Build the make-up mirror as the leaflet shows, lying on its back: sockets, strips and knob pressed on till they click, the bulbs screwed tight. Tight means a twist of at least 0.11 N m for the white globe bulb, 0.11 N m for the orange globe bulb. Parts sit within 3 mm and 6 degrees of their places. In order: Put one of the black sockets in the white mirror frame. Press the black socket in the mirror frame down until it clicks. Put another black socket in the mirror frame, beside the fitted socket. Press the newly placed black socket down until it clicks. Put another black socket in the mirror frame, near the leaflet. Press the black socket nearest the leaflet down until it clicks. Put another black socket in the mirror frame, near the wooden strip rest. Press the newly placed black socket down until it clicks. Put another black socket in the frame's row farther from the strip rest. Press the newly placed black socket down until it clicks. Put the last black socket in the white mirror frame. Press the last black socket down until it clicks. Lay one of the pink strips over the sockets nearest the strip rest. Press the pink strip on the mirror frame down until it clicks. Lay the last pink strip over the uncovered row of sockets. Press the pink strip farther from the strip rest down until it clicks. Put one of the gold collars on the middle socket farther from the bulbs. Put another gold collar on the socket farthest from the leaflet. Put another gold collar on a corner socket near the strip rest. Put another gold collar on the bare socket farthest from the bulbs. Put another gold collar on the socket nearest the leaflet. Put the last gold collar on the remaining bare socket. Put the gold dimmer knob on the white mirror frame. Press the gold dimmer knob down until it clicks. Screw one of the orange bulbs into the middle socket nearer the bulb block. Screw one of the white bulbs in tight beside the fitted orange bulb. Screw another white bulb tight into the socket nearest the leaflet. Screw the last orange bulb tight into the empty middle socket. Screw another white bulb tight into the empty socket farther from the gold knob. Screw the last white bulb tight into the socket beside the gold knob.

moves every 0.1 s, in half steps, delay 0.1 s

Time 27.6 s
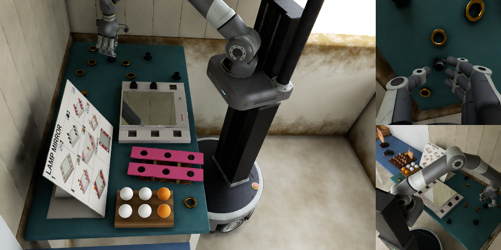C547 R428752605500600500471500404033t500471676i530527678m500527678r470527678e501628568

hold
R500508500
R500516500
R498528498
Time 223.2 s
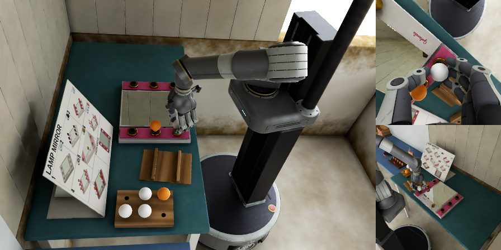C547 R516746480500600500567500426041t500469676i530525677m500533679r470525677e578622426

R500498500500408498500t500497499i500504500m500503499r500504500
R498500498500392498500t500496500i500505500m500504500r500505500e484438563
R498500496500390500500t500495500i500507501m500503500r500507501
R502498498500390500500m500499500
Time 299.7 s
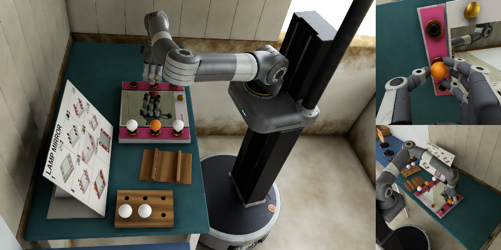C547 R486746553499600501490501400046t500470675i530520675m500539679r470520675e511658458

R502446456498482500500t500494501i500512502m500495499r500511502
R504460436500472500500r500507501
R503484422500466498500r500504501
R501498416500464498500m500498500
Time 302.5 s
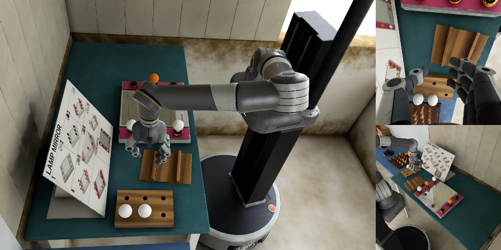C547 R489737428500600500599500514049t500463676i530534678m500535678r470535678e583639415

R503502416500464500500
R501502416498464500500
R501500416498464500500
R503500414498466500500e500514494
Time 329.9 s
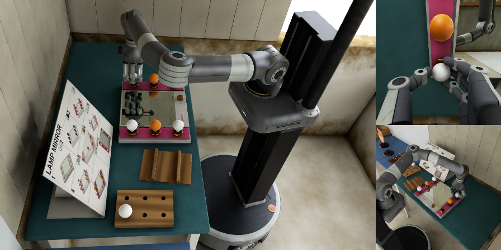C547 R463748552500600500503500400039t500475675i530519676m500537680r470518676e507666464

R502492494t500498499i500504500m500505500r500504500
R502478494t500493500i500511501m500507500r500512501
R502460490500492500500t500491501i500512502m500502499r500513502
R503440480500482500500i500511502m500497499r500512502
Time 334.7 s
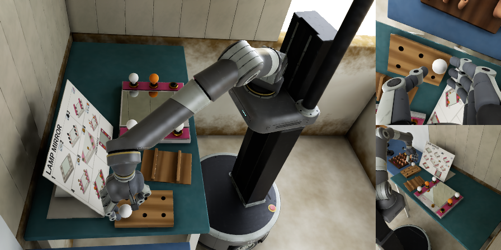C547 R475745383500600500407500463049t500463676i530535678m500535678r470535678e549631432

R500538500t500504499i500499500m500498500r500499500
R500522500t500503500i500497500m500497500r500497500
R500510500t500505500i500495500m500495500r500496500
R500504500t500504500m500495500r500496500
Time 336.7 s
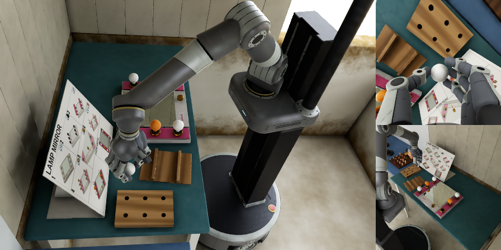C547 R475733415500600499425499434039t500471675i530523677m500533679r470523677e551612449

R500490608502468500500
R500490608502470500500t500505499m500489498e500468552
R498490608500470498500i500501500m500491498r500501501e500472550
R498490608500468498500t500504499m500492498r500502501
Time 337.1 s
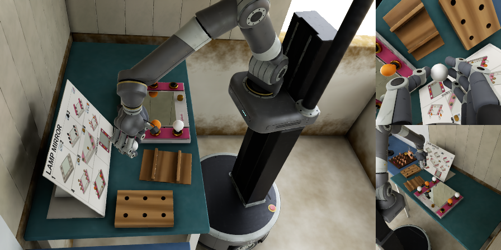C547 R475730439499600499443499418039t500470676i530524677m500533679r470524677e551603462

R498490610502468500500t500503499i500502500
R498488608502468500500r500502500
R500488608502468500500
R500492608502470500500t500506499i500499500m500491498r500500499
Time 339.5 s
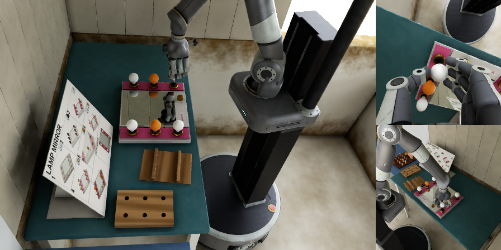C547 R510739555500600499540500408039t500470676i530524677m500532679r470525677e557592517

R500504500t500504499m500493498e505500514
Rr500501500e506500508
R500500500t500503499i500501500
hold
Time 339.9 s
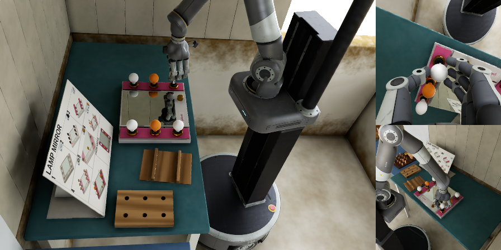C547 R510741555500600500540500408039t500470676i530525677m500532679r470526678e557593519

Rt500505499m500492498
Rt500508498i500499500m500491498r500498500
Rt500510497i500498499m500490498r500497499
hold
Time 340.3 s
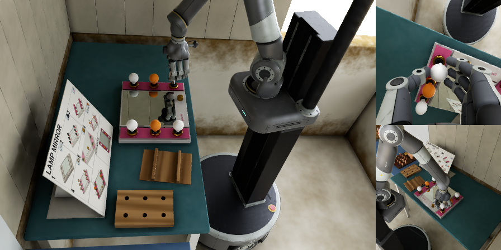C547 R510741555500600500540500408039t500470676i530525677m500532678r470526678e557593519

R502502500506500504500t500508498i500499500m500491498r500499500
R506506500512500508500t500507498m500491498
R506508498510500504500r500501500
R502510498t500506499m500492498
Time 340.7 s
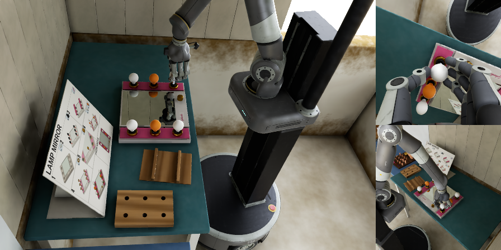C547 R510742555497600505539506408039t500470676i530524677m500532679r470524677e558592518

R500512500t500505499i500501500r500501500
R500512502
R500512500t500505499
R500510500500508500500
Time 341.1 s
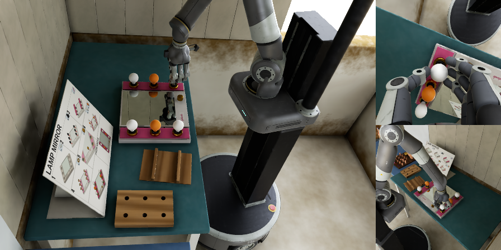C547 R511744555497600506539507408039t500470676i530525677m500532678r470525677e556593518

R500506500492548498500m500491498
R502504500486592499500m500492499
R502504498490612498500m500492498
R500502498496616500500
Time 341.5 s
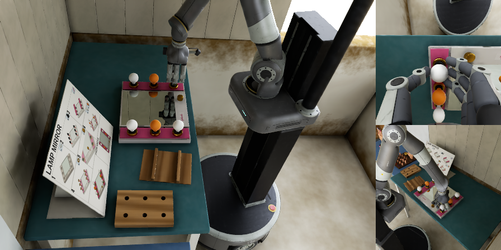C547 R511745555500600501493501400039t500470676i530525677m500533679r470525677e553594518

R500502496500616500500
R500502498500616500500
R500502498500614500500
R500502498500614500500e475510463
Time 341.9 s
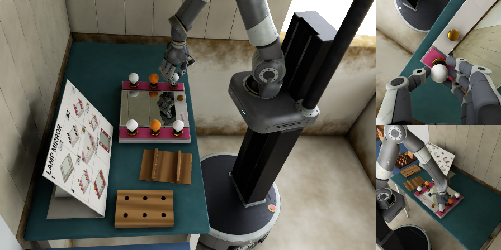C547 R511746554500600500418500443039t500470676i530525677m500533679r470525677e549595512

R498502500500614500500
R498502500500616500500
R498502500500616500500
R498502500500614500500e468520453
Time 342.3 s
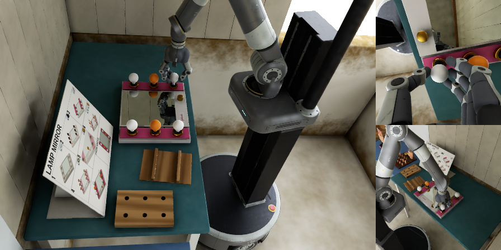C547 R510746554500600500404500527039t500470676i530525677m500533678r470525677e543598504

R498502502500614500500t500504499r500501500
R500502502500616500500
R500502502500616500500
R500502502502614500500m500490498e462540443
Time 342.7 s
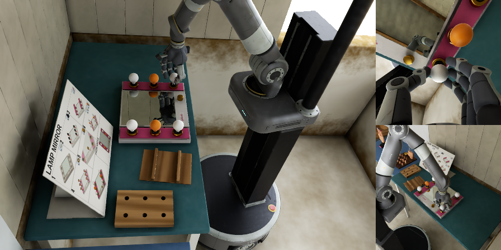C547 R510746554500600500460500592039t500470676i530525677m500533678r470526677e537603494

R500502504502614500500t500506499i500499500r500499500
R502502502500614500500m500489498
R502502502500614500500t500507498
R502502502500616500500t500506498m500491498
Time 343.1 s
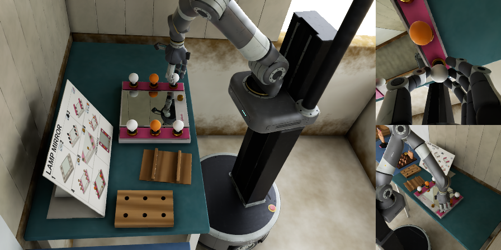C547 R509746555500600500545500589039t500470676i530524677m500532679r470525677e529612483

R502502502500614500500t500505498m500492498e462566447
R504502502500614500500t500504499i500501500r500501500
R504502500500614498500
R502502500500614498500t500506499i500500501m500490498r500500501
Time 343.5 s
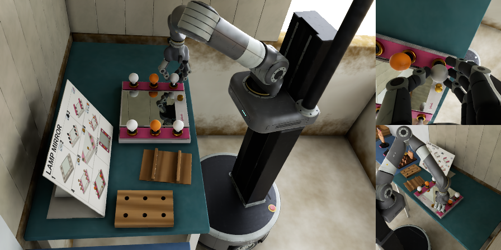C547 R509746555500600500598500521039t500470676i530524677m500532679r470525677e521625472

R502502500500614500500t500508499i500499500m500489498r500499500
R504502498500614500500t500508498
R504502498500612500500t500507499m500491498
R502502500500610500500t500504499i500501500m500492498r500501500
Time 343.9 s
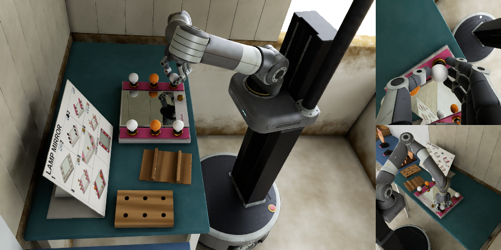C547 R510746556500600500578500438039t500470676i530524677m500532679r470525677e515640464

R502502498500608500500t500503499m500493498
R502502498498608500500t500502499i500502500r500502500
R502502498498608500500m500494499
R502502500500606500500m500492498
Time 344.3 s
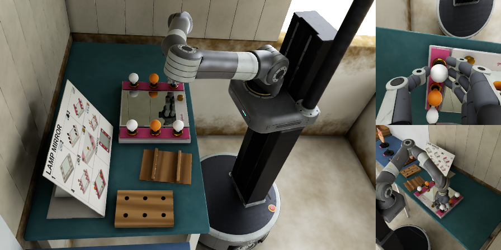C547 R511746555500600500506500400040t500469676i530525677m500532679r470526677e512655459

R502502500500574500500t500506499i500499500m500491498r500499500
R500502502500530500500t500510498i500497500m500489498r500497500
Rt500512497i500496499m500488497r500496499
Rt500509497m500489497
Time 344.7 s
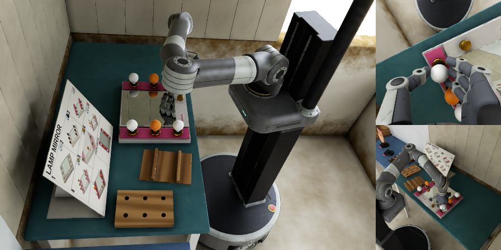C547 R511746555500600500462500408039t500471676i530524677m500533679r470525677e511665457

Rt500506498i500499500m500491498r500499500
R498498500500498500500t500502499i500501500m500496499r500501500
R496494502500494500500t500499500m500500501
R496494502500460500500t500498500i500503500m500501500r500503500
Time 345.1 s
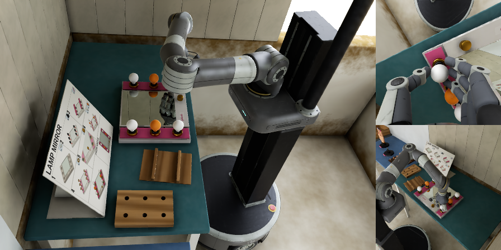C547 R511746555500600500463500407040t500470676i530523677m500534679r470523677e510665457

R496496502500416500500t500497500i500504500m500502499r500504500
R498498500500394500500t500496500i500505500m500503499r500505500
R498498498500388500500t500494500i500508501m500505500r500508501
R498500498500388500500i500507501m500502500r500507501
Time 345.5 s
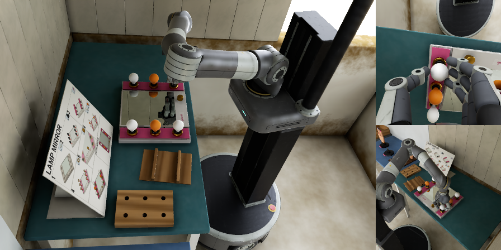C547 R510745555500600500527500404046t500467676i530527677m500537678r470528677e512654459

R498500498500390500500t500497500i500506501m500498500
R498498498500388500500m500496499
R500498498500388500500
R500500498502390500500r500501500e523442525
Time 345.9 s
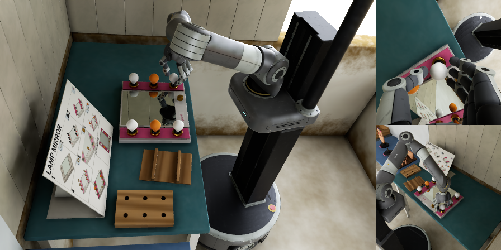C547 R510745555500600499591500459049t500463676i530534678m500536678r470534678e516638464

R500500498502390500500m500499500
R500500496500388500500
R502498498500390500500
R502498498500390500500
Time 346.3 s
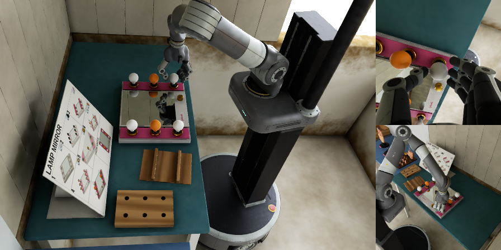C547 R509745554500600500590500543048t500463676i530534678m500535678r470534678e522624472

R502500498500388500500
R502500498500388500500
R504498500500390500500
R504498500500390500500e532462547
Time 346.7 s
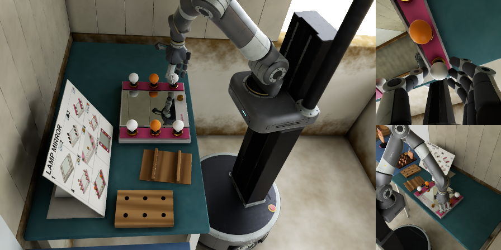C547 R510745554500600500526500597048t500463676i530534678m500535678r470534678e530611483

R502500500500390500500
R502500500500390500500
R502500502500390500500
R502500502500388500500
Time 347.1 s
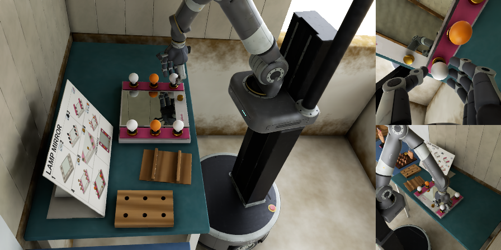C547 R510745554500600500443500582048t500463676i530534678m500535678r470534678e537602494

R500500502500388500500
R500498502500390500500
R502498502500390500500
R502500502500390498500e519492531
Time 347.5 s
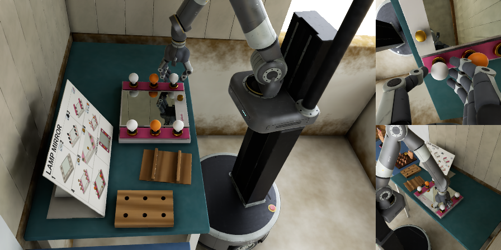C547 R511745555499600500400499510049t500463676i530534678m500535678r470534678e544597505

R500500502500390500500m500498500
R500500502500390500500
R500500502500390500500
R498500502500390500500
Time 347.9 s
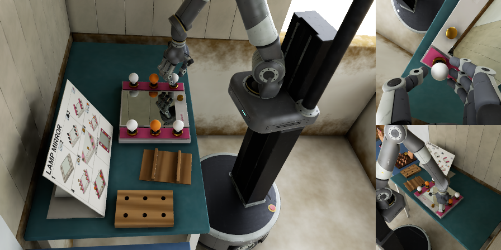C547 R511745555500600500428500431049t500463676i530534678m500536678r470534678e549595512

R498500502500388500500t500502500i500499500r500499500e513496526
R498500500500388500500t500505500i500495500m500499500r500495500
R498500500500392500500m500500499
R498500500500422500500t500504500i500496500m500500499
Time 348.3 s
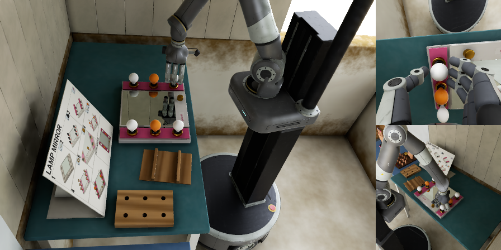C547 R510745555500600500507500400046t500466676i530532678m500535678r470532678e552595519

R500500500500466500500t500504499i500499500m500496500r500499500
R500500500500524500500t500511497i500495499m500491499r500495499
R502500498500580500500t500520494i500491498m500487498r500491498
R502500498500608500500t500521493i500489497m500486497r500489497
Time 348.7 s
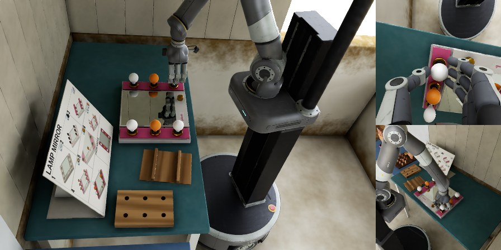C547 R510745555500600500514500401039t500471675i530528677m500533678r470528677e553594521

R502500498500614500500t500518494m500484497
R500502498500614500500t500512496i500497500m500486497r500497500e479506465
R500502498500612500500t500507498i500502501m500487497r500502501
R500502498500612500500t500503500i500505502m500489498r500504502
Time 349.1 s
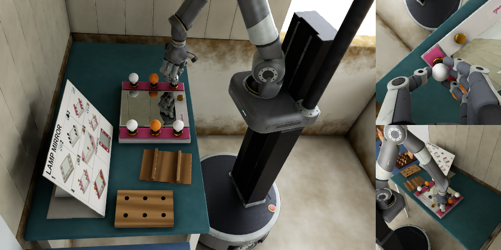C547 R511745555500600500433500426038t500474675i530519676m500535679r470519675e550595515

R500502498500614500500t500501500i500505501m500490498r500505501
R500502498500614500500t500501500i500505501m500491498r500505501
R500502500500614500500t500499500m500492499e470514457
R500502502500614500500
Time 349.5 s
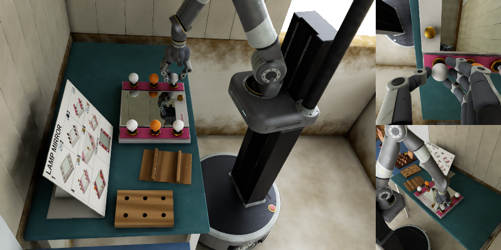C547 R511745554500600500400500504039t500472675i530524677m500535679r470525677e546597507

R498502500500614500500i500502501m500493499r500502501
R500502500500612498500
R502502500500612498500
R502502500500614500500m500494499
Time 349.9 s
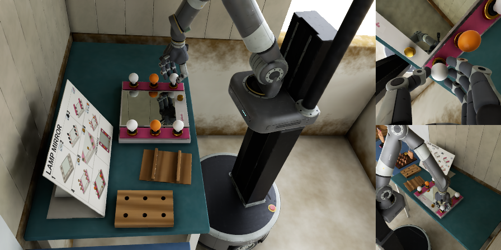C547 R510745554500600500439500579040t500471675i530527678m500534679r470527678e539601498

R502502500502614500500e462538443
R502504500500614500500
R498504498500614500500t500501500m500495499r500501500
R498502500500614500500
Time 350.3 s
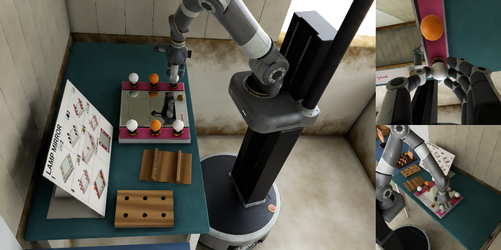C547 R510745554500600500522500598040t500470676i530527678m500533679r470527678e532608486

R498502500500612500500
R498504500500612500500e462566445
R498504502500614500500
R500502502500614500500
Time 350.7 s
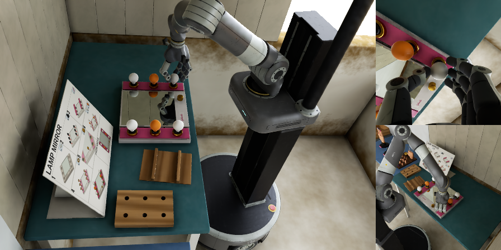C547 R510746554500600500589500546040t500470676i530527678m500533679r470528678e524620474

R500502502500612500500
R500504502500612500500
R502504502500614500500
R502502502500614500500
